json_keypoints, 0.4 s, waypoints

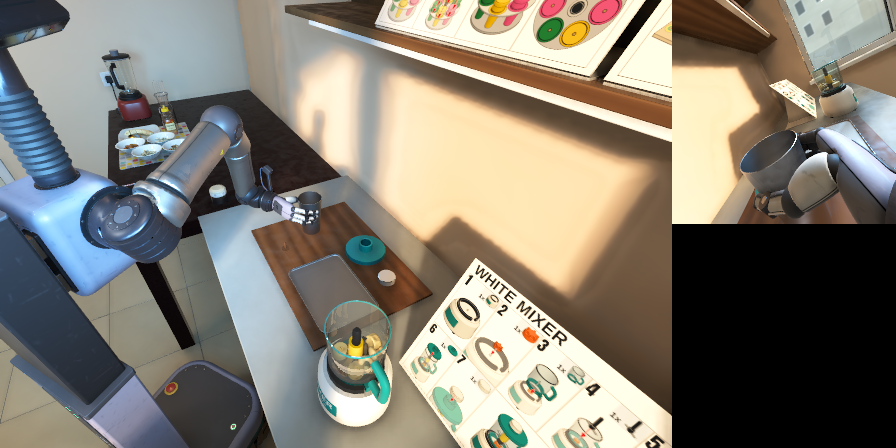R 504 -251 146, 69 -69 -22, -70 -71 0, 55, tips 13 6 104, 17 73 105, 3 73 105, -11 74 102. Base. Camera -191 -677 726, 70 35 -62, 44 -90 -1
{"arm": {"points": [420.4, -168.6, 172.1, 530.1, -224.5, 146.4, 477.2, -277.8, 146.3], "thumb": [12.9, 5.7, 104.1], "index": [17.2, 73.3, 105.0], "middle": [2.9, 73.4, 105.0], "ring": [-10.8, 74.0, 101.9]}, "base": [0.0, 0.0, 0.000]}

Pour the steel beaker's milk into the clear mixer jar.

{"arm": {"points": [394.6, -227.8, 194.5, 473.6, -319.4, 168.7, 419.2, -346.2, 168.4], "thumb": [15.7, 42.6, 96.2], "index": [16.6, 49.2, 102.1], "middle": [3.3, 60.5, 103.0], "ring": [-10.1, 67.9, 101.5]}}
